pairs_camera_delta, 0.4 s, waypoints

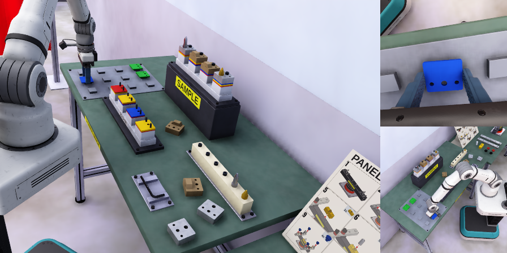R -443 -210 1479, -12 84 53, -41 -53 74, 55. Base. Camera 691, 13 -84 -53

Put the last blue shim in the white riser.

position x=+15 y=-22 z=-37 rotation rx=+0.3 ry=-0.4 rz=-0.1 grip=-10 | base forward=+0 left=+0 turn_left=+0.0
